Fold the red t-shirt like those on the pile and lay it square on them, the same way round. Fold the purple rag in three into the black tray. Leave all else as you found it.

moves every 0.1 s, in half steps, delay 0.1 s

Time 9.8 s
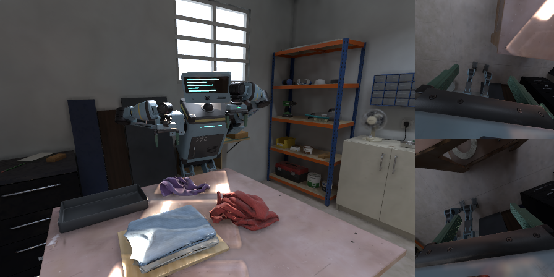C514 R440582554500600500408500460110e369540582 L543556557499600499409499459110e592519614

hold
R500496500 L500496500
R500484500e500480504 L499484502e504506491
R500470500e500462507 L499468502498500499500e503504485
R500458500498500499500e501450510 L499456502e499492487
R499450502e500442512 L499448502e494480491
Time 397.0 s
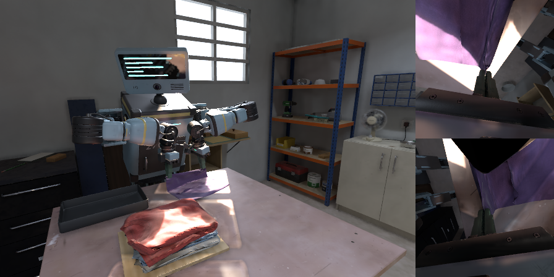C514 R454601480495600506564508423002e397534430 L494601512512597520435493576003e555532533

R527490470507498507500 L522490474506498509500
R527490470507498507500 L525492473506498509500
R526492471507500507500 L525494473506498506500
R527496470507500507500 L523496472506498506500
R527500470508500505500e517504504 L523500472506496509500e504504505
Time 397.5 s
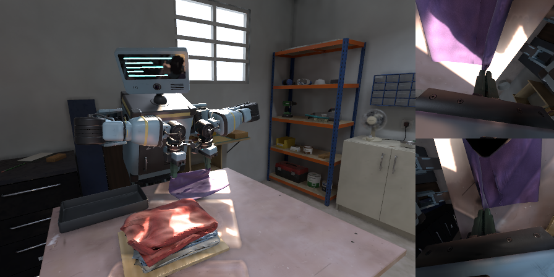C514 R461598472489599513563517425002e399535430 L500598505504597526435483574003e557533537

R527504470508500505500e517504504 L523504472506496509500
R527506470507500507500 L523506472506498509500
R527506470507500507500 L523506472506498509500
R526514471507498507500 L525512473506498509500
R524518475508498505500 L521518475506498509500
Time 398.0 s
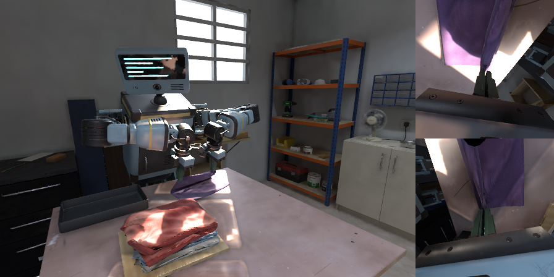C514 R469599463482596521562527426002e405538431 L506599497495595532435473571003e558536537

R522522474509500508500 L520522477506498509500
R522524474509500508500 L519522479506496509500
R519528479509500508500 L516526482508496510500
R514532483509500508500 L513530484508498510500
R510534488509500508500 L508530488506498509500
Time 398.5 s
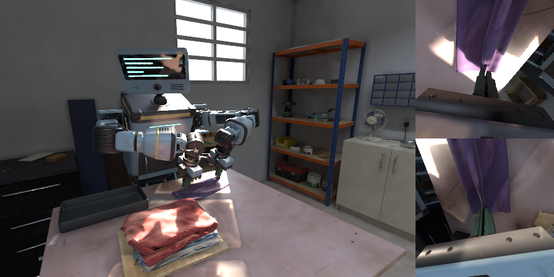C514 R475606456474592530560539430002e414546434 L512605490485591538436461566003e557543535

R508530491507500507500 L505528492506498509500
R506524494507500504500 L506522494505498508500
R505518496505498503500e515508507 L505516496504498505500e498506496
R502510497 L501508498
R501502498
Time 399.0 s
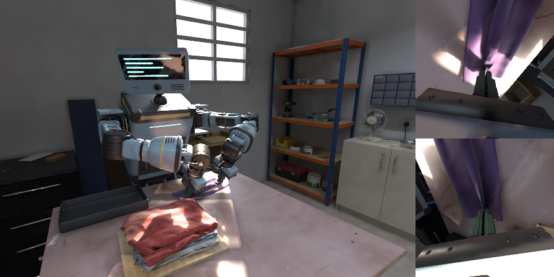C514 R477612454469588535558547433002e418550436 L514611488478588542438454563003e557547534

L500500500
hold
R500502500500500500510 L501502498499500502506
R501502498495500497507 L501500498492500497500
R502500497489500491513 L502500497485502493511
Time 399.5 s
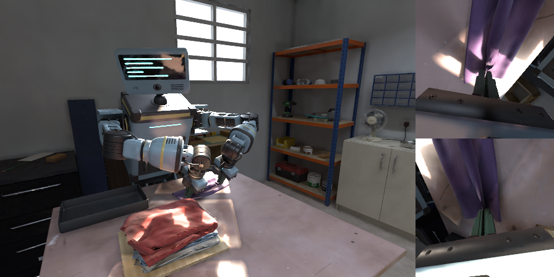C514 R477613454470589535558546433009e418550436 L514612488478588541438454564007e557547534

R505498496484502485500 L503500495480502490500
R506500494480502483510 L504502493476502489505
R508502491479500481500 L508502491473502487500
R509502489477500480500 L511502490473502487500
R510502488477500480500e481480492 L510502488473502487500
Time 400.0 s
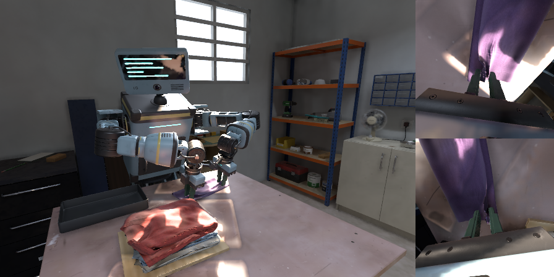C514 R479613452486598516564522426020e411546433 L516612486490598519435479573020e560544540

R513500484479500481500e484480495 L513500484475502486500
R514500483482500484500e486486496 L514500483477500488500
R514500483484500485500 L514500483480500490500
R515498484489500491500 L515498484487500494500
R515494484497500498503 L515496484496500500503
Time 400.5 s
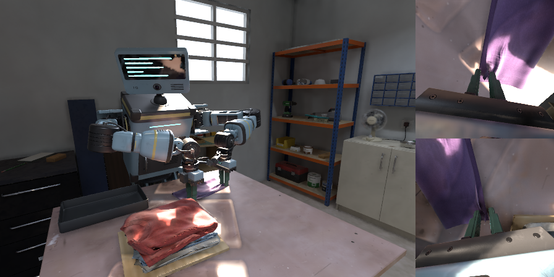C514 R482613447500600500565500424020e409542432 L520612482500600500434500575020e562542544

R515488484 L515488484500500500500
R511482486 L511482486
R504482493500506500500 L507482493500494500500e498482499
R498484499501514498500 L504486500499486502500e501486506
R493484503501522498500 L502484504499478502500
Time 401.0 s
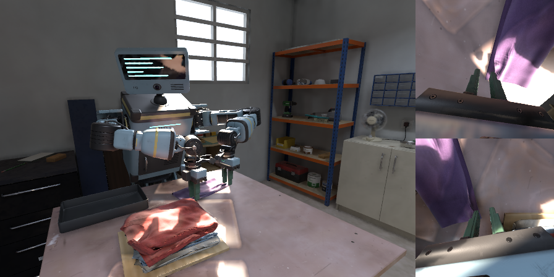C514 R484609445500600500561500421023e409541433 L522608479500600500431500572023e562540544

R492480502503528499500 L503482507499472502500
R492476502504530498500 L505478508499468502500
R491474503504534498503 L505476508498466503503
R489474502504536498500e483480496 L503474509498466503500
R489474502504536498500 L503476509498464503500
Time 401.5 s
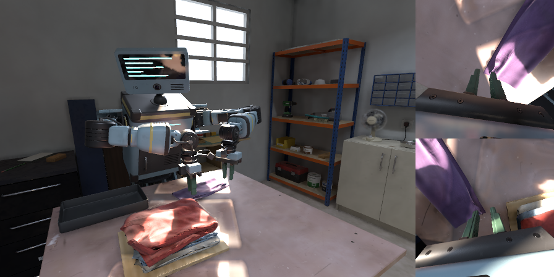C514 R482603445502600502538501408026e406538432 L523603481497600498414499551026e563538547

R488476504503534499500 L503478509501464503500
R487482506503534499500 L501482510501466503500
R486488507504536500500 L496488514500466504500
R485494509506536499503 L494494517500464504500e505494518
R485496509506534499500e483492496 L494496517502464504503e503492514
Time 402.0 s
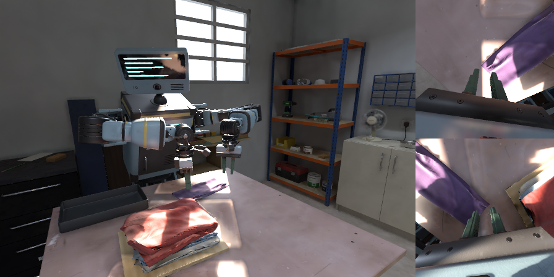C514 R478598447505600505502505400028e401535430 L523598485495600496401495516026e565536553

R485496509504534500500 L492496516502464504500e505496515
R485494509504536500500 L491496518500466504500e504496517
R484500511506536502500 L492498519502466504500
R485494509504536500500 L492494516502464504500
R485498509504536500500 L492496516500464504500
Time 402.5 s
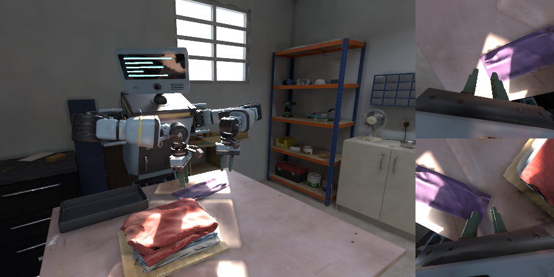C514 R474597450506600507468508406029e396533430 L521597490492600495402492482029e566535557

R485496509506534499500 L494496517500466504500
R484496511506534499503 L494496517502466504503
R485496509504536500500 L491496518502464504500
R485496509504534500500 L492496516501464503500
R486496507504532500500e484492499 L495496516501468503500
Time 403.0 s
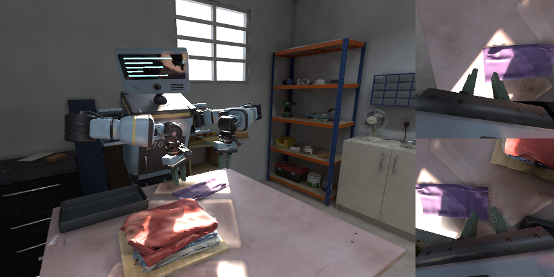C514 R470596452509599508439512422032e391532429 L519595494491599493414488451032e567535562

R488496507504528500500e486488500 L496496514500472504500e500490514
R490498508504522500500 L495496511501478503500e503494514
R492498505503518499500 L495496508501482503500e500496507
Le501498506
R498498499500502500500
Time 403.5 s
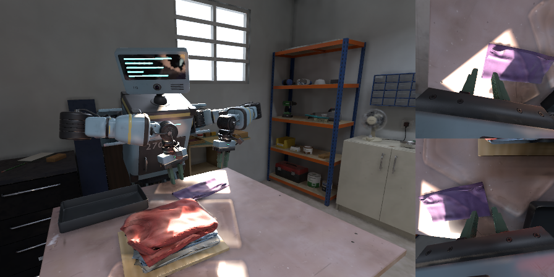C514 R467595453511599509425514435032e388530429 L517594497489599491425486435032e567534565

hold
hold
R503508502 L498508499
R505518503499500502500 L498516496501500498500
R506526502 L494524494
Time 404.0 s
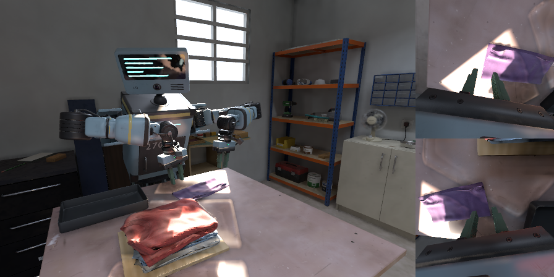C514 R468597454510599509425513435032e389531429 L517596496490599491425487435032e567534564

R508528503499500502497 L494530491501500498497
R509534504 L492534490501500498500
R510538507499500502497 L490536489501498498495
R508538505498500503500 L489538491502500497500
R508538503 L492538490
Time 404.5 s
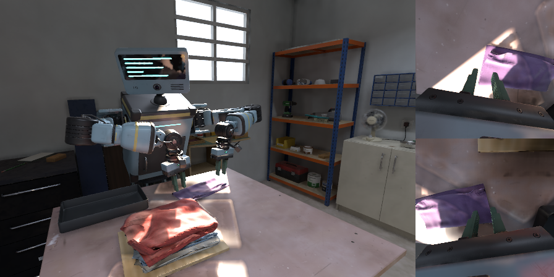C514 R470605455509599508425512435027e392535429 L515605494491599492425489435027e566537559

R506536502 L496536495
R502532501e509510501 L498532499
R500526500 L500526500
R500520500 L500520500
L500512500
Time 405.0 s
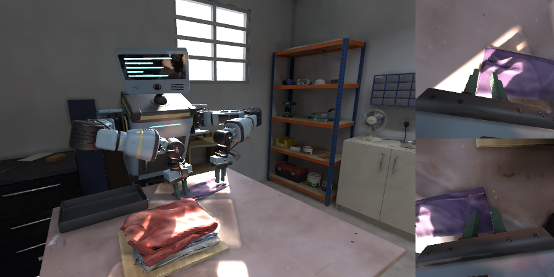C514 R471615455508599507425511435027e396539429 L514614493492599493425490435027e566542555

R500504500
hold
R500500500
hold
R500502500 L500504500
R500506500 L500506500
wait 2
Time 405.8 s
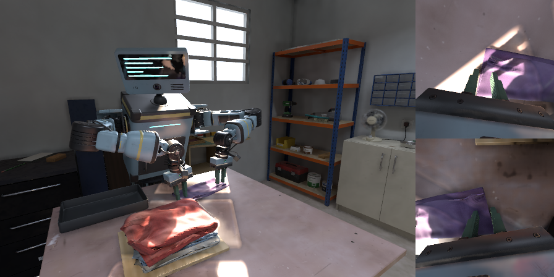C514 R471616455508599507425511435027e396540429 L514614493492599493425489435027e566543555

hold
R500502500
R500504500
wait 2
R502504501 L498506499
R503504502500500500496 L497506498502500501496
R505504503 L495506497
R507504504500500500491 L493506496499500502492
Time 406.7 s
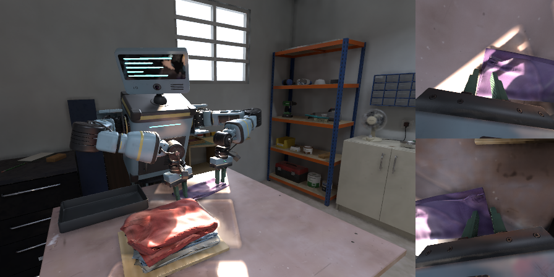C514 R471616455508599507425510435023e396540429 L514614493493600494425490435024e566543554

R507502504501500498492 L493506496
R505502503501500498490 L495506497500500500492
R503502502500500500496 L495506497
R503504502500500500497 L498506496502500501496
R503504502500500500497 L498506496
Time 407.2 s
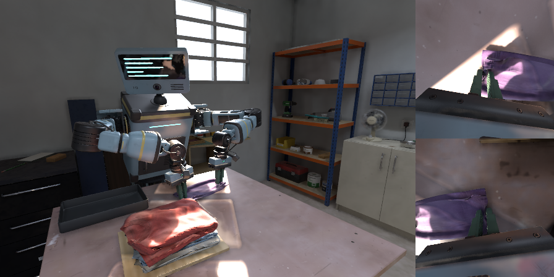C514 R472616456508599507425510435012e398540429 L513614492493599493425490435009e565543553

R503504502500500500496 L497508498500500500497
R503504502 L497508498
R505504503 L497508498502500501503e499496494
hold
L498508499500500500497
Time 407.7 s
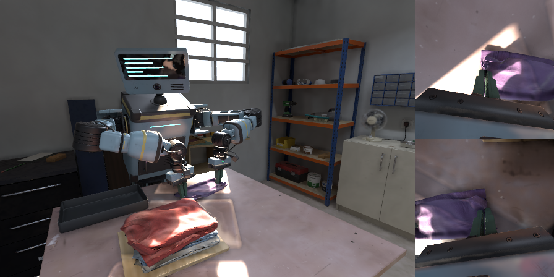C514 R473616457508599507425511435005e398540429 L512614491492599493425489435005e565542552

hold
R500504500500500500490
hold
hold
hold
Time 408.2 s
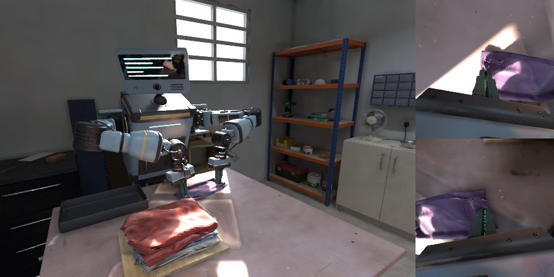C514 R473615457509599507425511435003e398540429 L512614491492599492425489435003e565542552

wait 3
Le502512501
Le502528504
Le503540507
Le501544506
Le500544504
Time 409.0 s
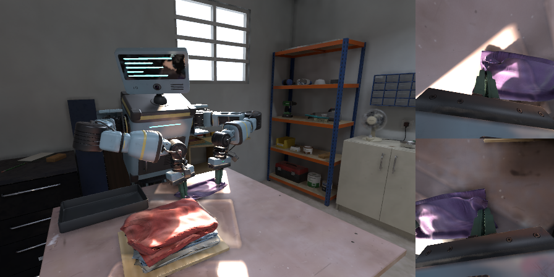C514 R473616457509599507425511435003e398540429 L512614491492599492425489435003e565549553

R500502500 L500504500e500536504
R500492500 L500494500e499516502
R498478499503500499500 L499480502501500503500
R498462499504500498500 L497464501498500503500
R496452500502500497500 L495454497497500505500
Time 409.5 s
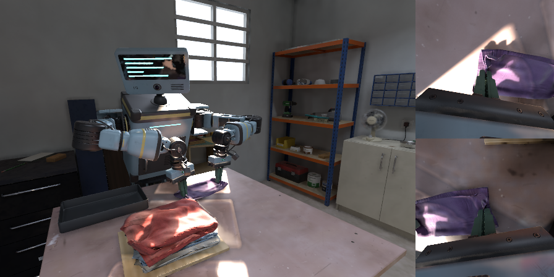C514 R473611457509599509425513435002e397538429 L512610491491599492425488435003e566551555

R486448496502500497500 L485448493498500503500
R478446493e468470498 L479448489498500503500
R472446489502502497500e462470499 L473448487
R469448489e458478499 L471448486498502503500
R467452488504502498500e457478501 L469450485
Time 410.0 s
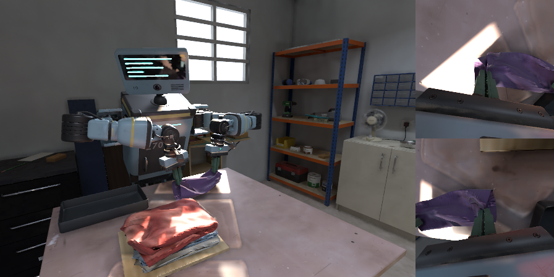C514 R467596455513599510425516436002e387531429 L506595488488599490425484436003e565545550

R463460488e452484500 L465460484499502502500
R455472485501502498500e445492500 L455474481499502502500
R449484484501502498500 L450484477496502502500
R443492482503502499500 L446492477499504502500
R441494481501504498500 L444492476499504502500e472488448
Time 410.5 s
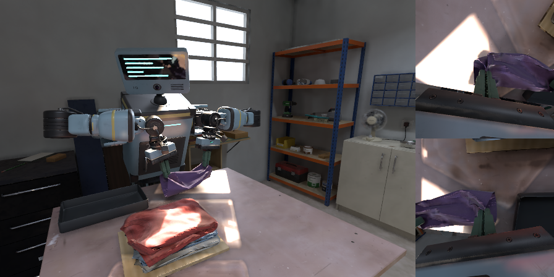C514 R456589451514598511424518438002e375529429 L495588483486598488424482438003e561542542

R442496479501504498500 L444494476499504502500e473486454
R442494479 L446494477
R443494482503502499500 L446494477498502503500
R443494482501504498500 L446496477498502503500
R441494481501504498500 L446494477497504501500
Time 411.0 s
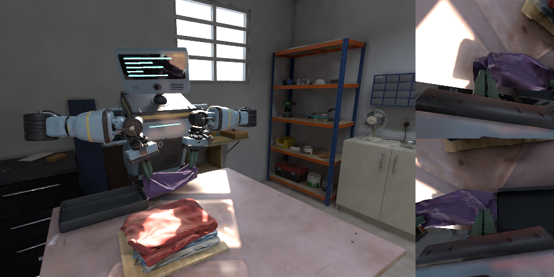C514 R440587446516598513422520440002e356532431 L480586477484598488423480440003e553540528

R442494479501504498500 L446492477497504501500
R442494479 L445492479498504503500
R443494482501502498500 L446494477
R443494482503504499500 L446496477499502502500
R441496481 L444498476499504502500e455490463
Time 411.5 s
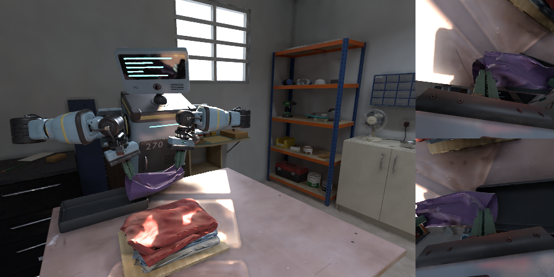C514 R422585440518597513421523443002e335536440 L464585470482598487421478443003e540539514

R442500479500504500500 L444500476499504502500
R444502480501504498500 L447502475497504501500
R442504479501504498500 L447504475497504501500
R442504479500504500500 L446502477499504502500
R442504479500504500500 L444502476498504503500
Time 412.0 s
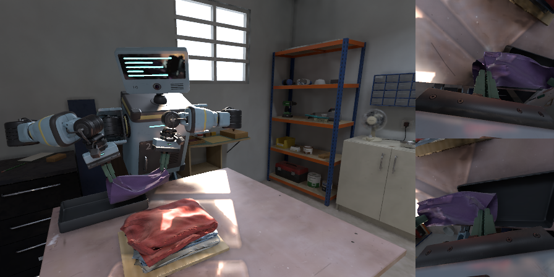C514 R407586435520597513419524446002e324540447 L450585464481597487419477446003e530538507

R442504479501504498500 L445502474498504503500
R444504480501504498500 L447504475499504502500
R442502479501504498500 L444504476499504502500
R442504479500504500500 L444504476e446496480
R445508481500504500500 L449508476499502502500
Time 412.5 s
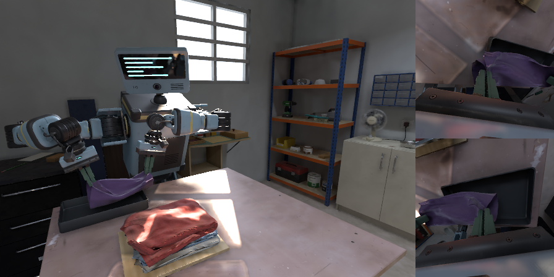C514 R391586430522597513418526449002e314544458 L435586457478597487418475449003e516539500

R454514482 L456514479
R463520483 L463520483497502501500
R471520486 L473520487
R480514490e493510510 L482514491
R491508496e498508503 L492506495
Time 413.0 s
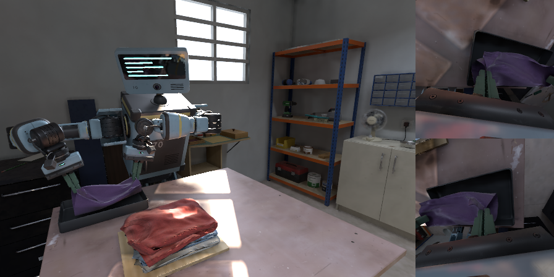C514 R381591425522597513417526450002e309546465 L425590452478597487417474450003e504541496

Re500504500
hold
hold
hold
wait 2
R498504499501500498500 L498504499
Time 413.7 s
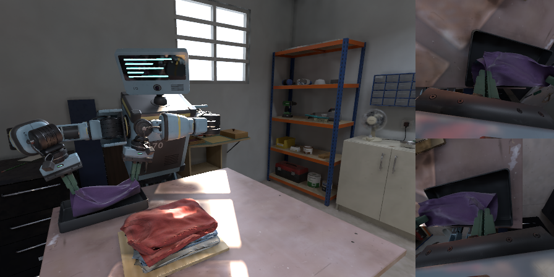C514 R380591425522597513417525450002e308547466 L424590451478597486417474450003e503542496

R496510500 L496510500
R493514500501502498500 L494516498499502502500
R490518501 L494518498e497506501
R488522500501502498500e492508512 L491520499501502503500e497506501
R488524500501504498500 L491524499499504502500
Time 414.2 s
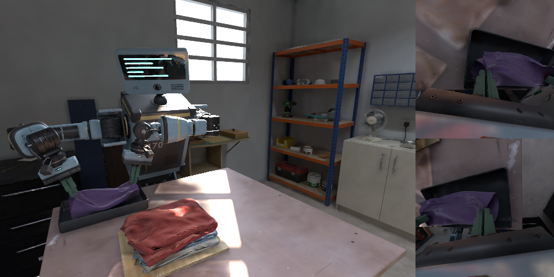C514 R378595425523596514417527451002e307548468 L422594451477596486417473451003e502543496

R491526499 L494528498
R496524500 L497524501
R498526499 L500528500
R500528500 L500528500
R500528500 L500526500
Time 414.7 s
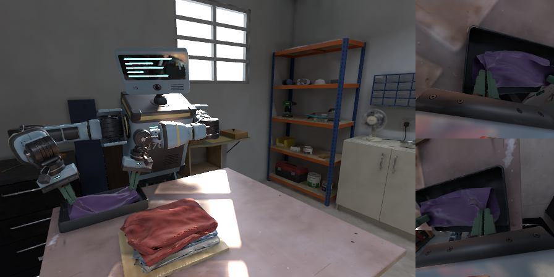C514 R377602425524596514416528453002e306549469 L421601451476596486416473452003e502547495

R500528500 L502528501
R500528500 L502528501
R500528500 L500526500
R498524499 L500524500
R498522499 L502524501
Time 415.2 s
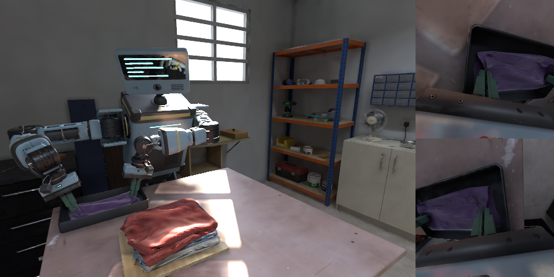C514 R376610425524596514416527452002e307549469 L422609451476596486416473452003e502552496

R500518500 L502518501
R500514500 L500512500
L500508500
hold
hold
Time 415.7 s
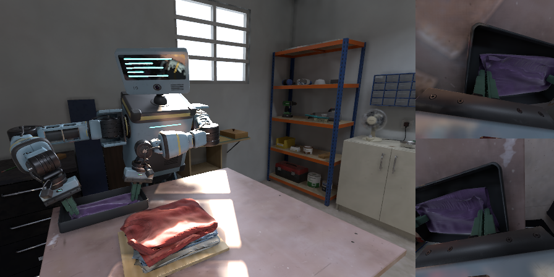C514 R376613425524596514416527452002e307549468 L422612451476596486416473452003e502554496

hold
R501500498500500500510 L500500500502500501510
R501500498500500500512 L500498500500500500511
R500498500 L500498500500500500500
hold
R502498501
